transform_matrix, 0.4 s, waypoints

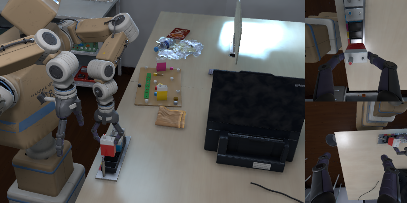R 281 -248 385, 0 0 -100, 0 100 0, 126, tips 0 -74 146, 0 74 147. L 287 21 162, 0 0 -100, 100 9 0, 48, tips 0 32 146, 0 -32 146. Base. Camera 729 -1051 1094, -20 81 -55, 97 25 2
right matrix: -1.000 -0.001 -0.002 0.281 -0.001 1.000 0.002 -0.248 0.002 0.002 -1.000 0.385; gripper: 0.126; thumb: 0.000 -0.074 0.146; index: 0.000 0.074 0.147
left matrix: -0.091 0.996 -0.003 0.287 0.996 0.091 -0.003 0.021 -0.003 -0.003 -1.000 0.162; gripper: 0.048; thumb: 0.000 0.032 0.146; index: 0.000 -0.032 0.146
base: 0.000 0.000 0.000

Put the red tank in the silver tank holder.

right matrix: -1.000 -0.001 -0.003 0.281 -0.001 1.000 0.001 -0.248 0.003 0.001 -1.000 0.385
left matrix: -0.091 0.996 -0.001 0.287 0.996 0.091 -0.004 0.021 -0.004 -0.002 -1.000 0.122; gripper: 0.033; thumb: 0.000 0.012 0.140; index: 0.000 -0.003 0.136
